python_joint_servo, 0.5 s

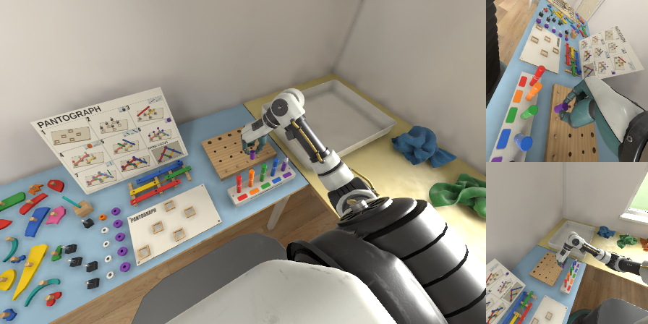R joints 14 38 112 72 -95 -46, 425 -282 155, 0 -1 -100, 35 94 -1, 6, tips 15 31 124, 16 60 125, 6 44 68, -9 40 59, -21 40 54. Torso joints 361. Base. Head -29 54. Camera 69 -41 702, 50 -28 -82, -48 -88 1
arm.servo_j([0.239, 0.656, 1.952, 1.253, -1.652, -0.801])
arm.gripper.move(0.006)
arm.move_thumb(0.015, 0.031, 0.124)
arm.move_index(0.016, 0.060, 0.125)
arm.move_middle(0.006, 0.044, 0.068)
arm.move_ring(-0.009, 0.040, 0.059)
arm.move_little(-0.021, 0.040, 0.054)
torso.move(0.361)
base.move(0.000, 0.000, 0.000)
head.move(-0.503, 0.934)

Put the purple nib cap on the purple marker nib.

arm.servo_j([0.135, 1.132, 1.837, 1.779, -1.558, -1.188])
arm.gripper.move(0.000)
arm.move_thumb(0.016, 0.042, 0.121)
arm.move_index(0.017, 0.051, 0.122)
arm.move_middle(0.006, 0.044, 0.064)
arm.move_ring(-0.010, 0.041, 0.057)
arm.move_little(-0.021, 0.042, 0.052)
head.move(-0.503, 0.932)
